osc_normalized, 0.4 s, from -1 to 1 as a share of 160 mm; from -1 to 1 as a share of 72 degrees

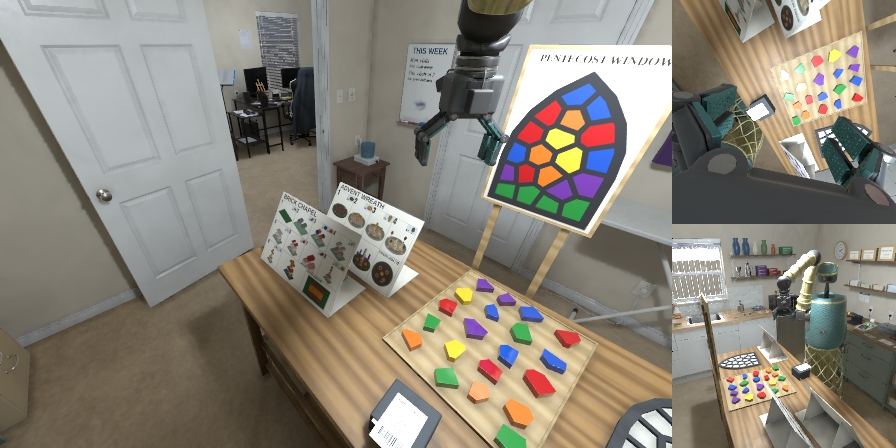R 645 -226 1436, 0 0 -100, 0 -100 0, 112. Base. Head 0 33. Camera 140 0 1626, 83 0 -55, 0 -100 0

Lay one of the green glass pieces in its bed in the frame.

[-0.002, -0.006, -0.003, 0.000, 0.000, 0.000, -1.00, -0.002, 0.000, -0.183, 0.000, 0.000]
